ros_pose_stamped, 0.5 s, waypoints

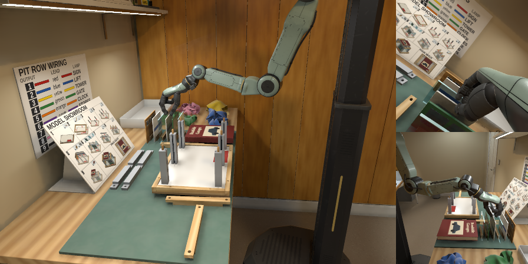R 708 39 153, 20 5 -98, 95 23 21, 8, tips 19 43 149, 31 70 150, 8 70 150, -13 48 80. Base. Camera 26 1300 581, 36 -86 -36, -93 -37 -3
pose: {position: {x: 0.7076, y: 0.0391, z: 0.1530}, orientation: {x: 0.616, y: 0.781, z: 0.082, w: 0.065}}
gripper: {position: 0.0083}
thumb: {thumb_x: 0.0195, thumb_y: 0.0425, thumb_z: 0.1489}
index: {index_x: 0.0306, index_y: 0.0696, index_z: 0.1498}
middle: {middle_x: 0.0083, middle_y: 0.0701, middle_z: 0.1496}
ring: {ring_x: -0.0134, ring_y: 0.0484, ring_z: 0.0798}
base: {forward: 0.0000, left: 0.0000, turn_left: 0.000}

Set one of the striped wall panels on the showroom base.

pose: {position: {x: 0.7079, y: 0.0392, z: 0.1357}, orientation: {x: 0.616, y: 0.781, z: 0.083, w: 0.065}}
gripper: {position: 0.0089}
thumb: {thumb_x: 0.0196, thumb_y: 0.0425, thumb_z: 0.1490}
index: {index_x: 0.0306, index_y: 0.0705, index_z: 0.1498}
ring: {ring_x: -0.0126, ring_y: 0.0483, ring_z: 0.0798}
base: {forward: 0.0001, left: 0.0000, turn_left: 0.000}
